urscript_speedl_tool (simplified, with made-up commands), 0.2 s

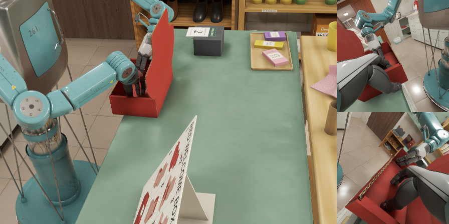R -169 812 1120, 6 100 -1, 23 -1 97, 61, tips 15 6 125, 21 80 125, 4 84 124. L -164 796 1278, -33 94 -4, 15 9 98, 28, tips 15 -26 125, 21 -69 125, 4 -68 125. Base. Camera 1690, -5 62 78, 100 7 0

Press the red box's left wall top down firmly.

right: speedl(in_tool([0.000, 0.000, 0.000, 0.00, 0.00, 0.00]), a=5)
right: rq_move(116)
right: set_thumb([-0.003, -0.048, 0.004])
right: set_index([0.000, 0.031, 0.005])
right: set_middle([0.000, 0.019, 0.006])
left: speedl(in_tool([-0.006, 0.004, 0.011, 0.06, 0.29, -0.05]), a=5)
left: rq_move(203)
left: set_thumb([0.001, -0.017, 0.000])
left: set_index([0.000, 0.017, 0.000])
left: set_middle([0.000, 0.021, 0.000])
set_base([0.000, 0.000, 0.00])
